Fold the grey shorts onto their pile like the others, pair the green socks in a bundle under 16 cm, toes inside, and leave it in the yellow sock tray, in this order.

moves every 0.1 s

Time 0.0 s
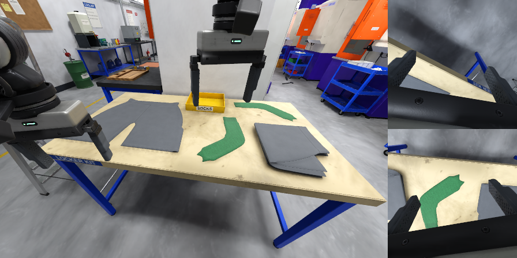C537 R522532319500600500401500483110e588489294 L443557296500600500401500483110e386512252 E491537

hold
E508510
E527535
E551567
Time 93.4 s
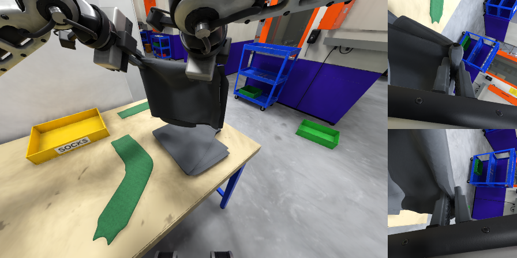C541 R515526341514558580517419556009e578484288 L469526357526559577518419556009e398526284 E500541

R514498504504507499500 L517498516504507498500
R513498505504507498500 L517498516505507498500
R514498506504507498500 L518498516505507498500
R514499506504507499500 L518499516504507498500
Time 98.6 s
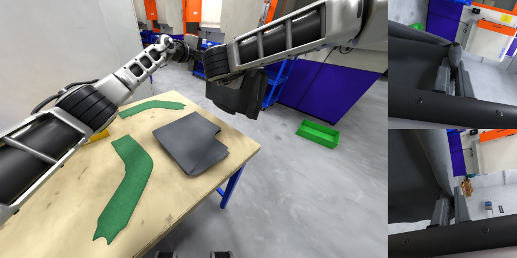C541 R554533366565524572519403515008e577492294 L523533404574525563519403516009e452536306 E500541

R499512499 L499512499
R499515499 L499514499500500499500
R498516498 L498516498
R498516497 L498515498
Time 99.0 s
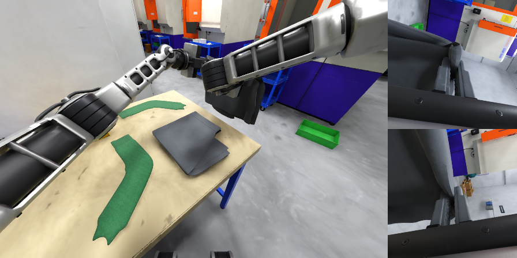C541 R554538366565524572519403515008e576494296 L522539403574524563518403516009e450540305 E500541

R497516497 L497515497
R497515497499501500500 L496515496
R496514496498501501500 L495515496499500501500
R493513494498500502500 L493514495498500502500
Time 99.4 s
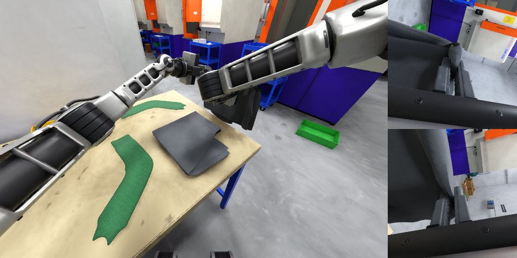C541 R552546364566526571520403517008e574498298 L520546402574526562519403517009e447545304 E500541

R491513492499500502500 L492513492498500502500
R490513491499500502500 L490512491499500502500
R489512491498500502500 L489512491498500502500
R489511491498500502500 L489511491498500502500
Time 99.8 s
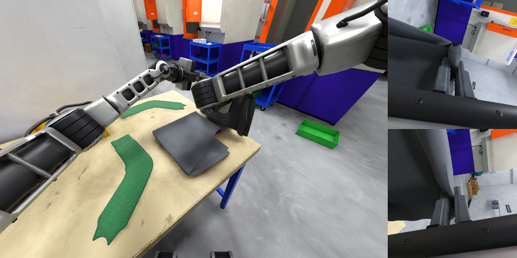C541 R548551361565529570522404519008e572500299 L516551398573529562522404519009e440548303 E500541

R489511491498500502500 L489510491498500502500
R489510491498500502500 L489510491498500502500
R489510490498500503500 L489510490498500502500
R489509490498500503500 L489509490498500503500
